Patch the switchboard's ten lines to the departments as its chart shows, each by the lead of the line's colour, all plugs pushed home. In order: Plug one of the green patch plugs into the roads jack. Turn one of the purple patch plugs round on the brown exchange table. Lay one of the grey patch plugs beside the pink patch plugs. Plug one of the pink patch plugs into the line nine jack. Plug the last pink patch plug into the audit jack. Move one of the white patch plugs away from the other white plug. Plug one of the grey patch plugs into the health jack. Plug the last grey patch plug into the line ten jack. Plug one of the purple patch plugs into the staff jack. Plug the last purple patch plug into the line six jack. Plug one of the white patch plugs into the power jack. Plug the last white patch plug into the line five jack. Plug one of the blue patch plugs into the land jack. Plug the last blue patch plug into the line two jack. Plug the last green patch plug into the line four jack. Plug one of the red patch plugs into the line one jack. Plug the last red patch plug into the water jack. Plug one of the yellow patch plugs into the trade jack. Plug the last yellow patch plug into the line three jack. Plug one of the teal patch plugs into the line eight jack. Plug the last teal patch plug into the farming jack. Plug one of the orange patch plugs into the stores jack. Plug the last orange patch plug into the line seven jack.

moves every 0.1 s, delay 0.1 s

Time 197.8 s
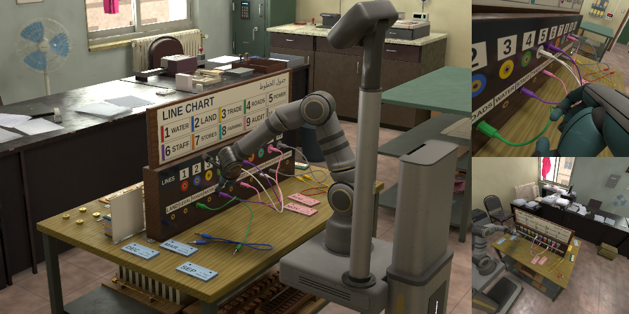C519 R485697741458586528556500583014t514521590i514558591m506536563e554614686

R498517490500498500500
R497523486500496500500
R495532481500495500500
R494538479500495500500
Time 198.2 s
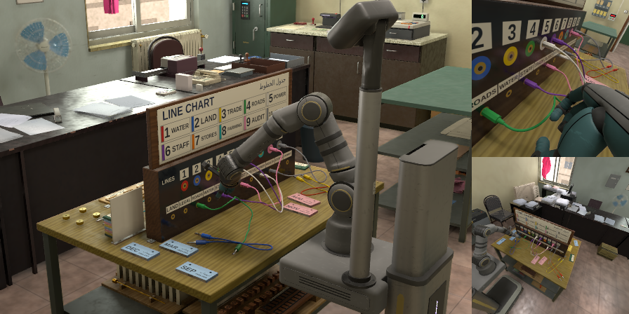C519 R484705736457586527552500585014t514521590i514558591m506536563e550615687

R493542479499495500500
R493542482499496499500
R492540488499497500500
R491537493500497500500
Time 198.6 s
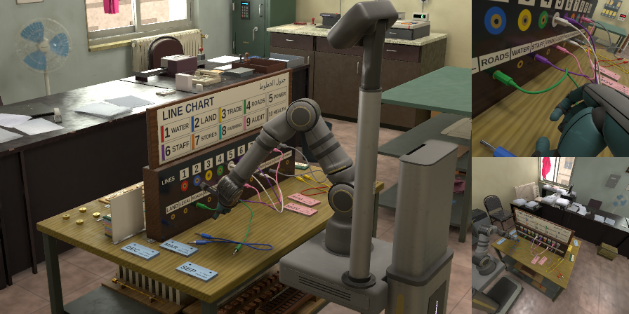C519 R481720729456587524548500588014t514521590i514558591m506536563e542621689

R492532498
R494526501
R496518503
R497512502
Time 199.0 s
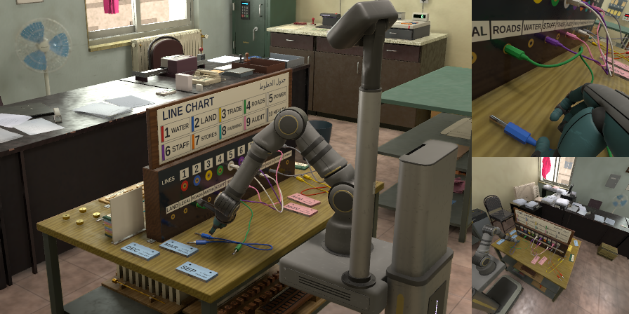C519 R478730729456587523546500589014t514521590i514558591m506536563e535627692

hold
R499502501
hold
hold
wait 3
